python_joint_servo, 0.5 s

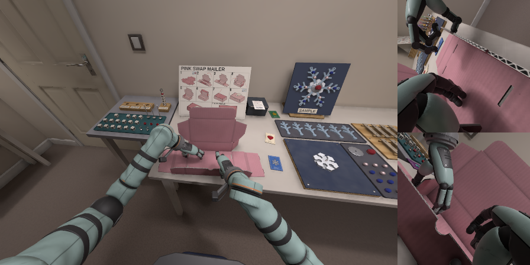R joints 24 15 -35 124 15 -85 56, 471 -34 50, 38 12 -92, 88 27 39, 27, tips 13 12 90, 13 68 91, 5 36 63. L joints 41 20 -16 93 86 -100 -29, 530 83 15, 25 -2 -97, -1 100 -2, 57, tips 10 -5 104, 17 -77 106, 4 -72 105. Torso joints 193. Base. Camera 173 10 535, 71 8 -70, 10 -99 -2
right.servo_j([0.411, 0.255, -0.608, 2.165, 0.264, -1.483, 0.969])
right.gripper.move(0.027)
right.move_thumb(0.013, 0.012, 0.090)
right.move_index(0.013, 0.068, 0.091)
right.move_middle(0.005, 0.036, 0.063)
left.servo_j([0.722, 0.348, -0.275, 1.625, 1.494, -1.738, -0.505])
left.gripper.move(0.057)
left.move_thumb(0.010, -0.005, 0.104)
left.move_index(0.017, -0.077, 0.106)
left.move_middle(0.004, -0.072, 0.105)
torso.move(0.193)
base.move(0.000, 0.000, 0.000)

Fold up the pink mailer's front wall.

right.servo_j([0.401, 0.198, -0.632, 2.281, 0.291, -1.737, 1.067])
right.gripper.move(0.028)
right.move_thumb(0.013, 0.011, 0.090)
right.move_index(0.013, 0.068, 0.092)
left.servo_j([0.718, 0.338, -0.281, 1.597, 1.469, -1.725, -0.531])
left.gripper.move(0.048)
left.move_thumb(0.013, -0.010, 0.104)
left.move_index(0.017, -0.070, 0.105)
left.move_middle(0.004, -0.073, 0.105)
torso.move(0.191)
